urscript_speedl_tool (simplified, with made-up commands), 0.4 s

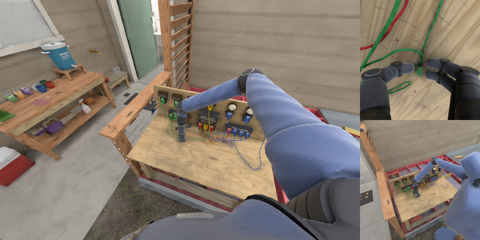R 6 899 647, -2 100 4, 13 4 -99, 25, tips 0 -24 159, 15 23 160, -15 23 160. Camera 923, 0 72 69, 100 0 0

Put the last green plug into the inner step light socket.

speedl(in_tool([0.000, 0.002, 0.040, 0.03, 0.01, -0.01]), a=5)
rq_move(213)
set_thumb([0.000, 0.000, 0.000])
set_index([0.000, 0.000, 0.000])
set_middle([0.000, 0.000, 0.000])
